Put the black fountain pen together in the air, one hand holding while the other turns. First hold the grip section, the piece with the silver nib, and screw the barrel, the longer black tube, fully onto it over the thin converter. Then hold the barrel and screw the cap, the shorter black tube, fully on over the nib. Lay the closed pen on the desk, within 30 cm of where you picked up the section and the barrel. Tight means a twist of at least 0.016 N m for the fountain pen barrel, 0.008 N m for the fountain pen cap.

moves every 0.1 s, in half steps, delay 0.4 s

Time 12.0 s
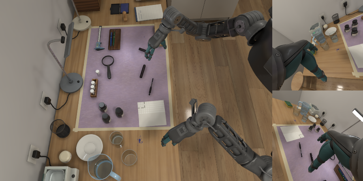C562 R510751440500600500419500442096t515488623i524605624m506606625r490540568e583766486 L526750319501600500591500541096t515512623i523395624m506394625r490460566e615741281

R493514483500436500500t500513500i500488500m500488500 Lt500489500i500512500m500512500
R491518477500432500500t500513500i500489500m500488500e473476509 Lt500489500i500505500m500512500
R488524472500432500500t500505500i500495500m500490500e471460520 Lt500495500i500505500m500505500
R488530468500432500500t500503500i500497500m500495500e465462511 Lt500496500m501504500
R485534466500432500500t500503500m500496500 Lt500501500i500501500m501501500
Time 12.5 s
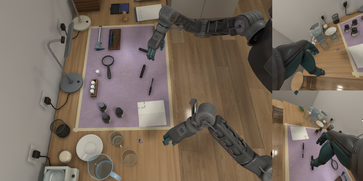C562 R509753438500600500444500417062t515508624i524583625m506586625r490540566e581762490 L526750319501600500591500541063t515493624i524417625m506414625r490460566e615741281

R484540460498432500500e454474484 Lt501486498i499507499m500508498r500500499
R484542458500432502500t501512498i499493499m500493498r500500499e451472481 Lt500499500i500501500m500501500r500499500
R484548458500432502500t500502500i500498500m500498500r501500500e448468475 Lt501484497i499508499m500508498r500500498
R484550458500432500500t500499500i500501500m500501500r500500501e446470466 Lt499505501i500497501m500497501r500500501
R484554458500432500500r500500501e446466462
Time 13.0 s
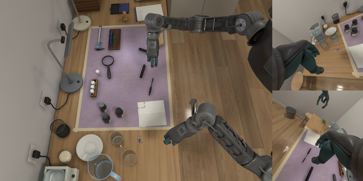C562 R506762429500600500506500400044t515517624i524576625m506576625r490540566e571754490 L526750319501600499591500541043t515481624i523424625m506424624r490460566e615741281

R484558458500432500500e448470455 Li501495500r500500501
R486562460500432502500e449472449
R487564464500432502500e452470444
R490566467500432500500e454468442
R491568473500432500500e459472437
